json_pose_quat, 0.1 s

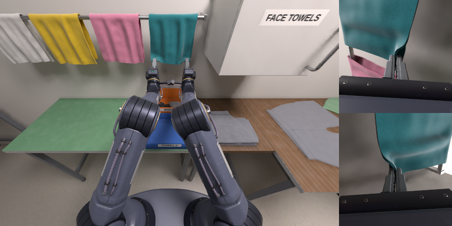R 740 -101 365, 86 0 50, -50 0 86, 3. L 736 88 366, 87 0 50, 50 0 -87, 3. Base. Head 0 45. Camera 55 0 622, 70 0 -71, 0 -100 0
{"right": {"position": [0.740, -0.101, 0.365], "rotation": [0.613, 0.353, 0.352, 0.613], "gripper": 0.003}, "left": {"position": [0.736, 0.088, 0.366], "rotation": [0.613, -0.353, 0.354, -0.612], "gripper": 0.003}, "base": [0.000, 0.000, 0.000], "head": [0.001, 0.786]}

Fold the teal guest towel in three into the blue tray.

{"right": {"position": [0.731, -0.100, 0.372], "rotation": [0.588, 0.393, 0.392, 0.588], "gripper": 0.000}, "left": {"position": [0.730, 0.089, 0.372], "rotation": [0.590, -0.390, 0.391, -0.589]}}
